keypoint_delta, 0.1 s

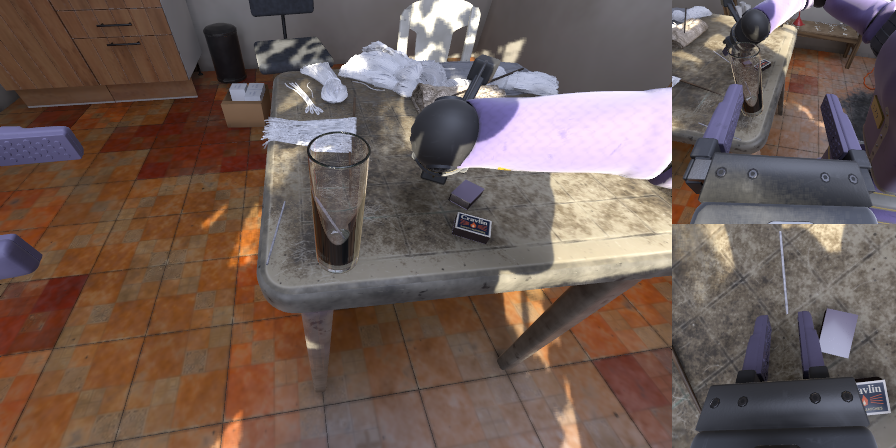R 164 263 366, 34 64 69, 90 0 -44, 23. L -152 96 105, 96 7 28, 27 6 -96, 68. Camera 321, 0 75 66, 100 0 0

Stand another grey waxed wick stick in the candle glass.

R504506506503501498495501502
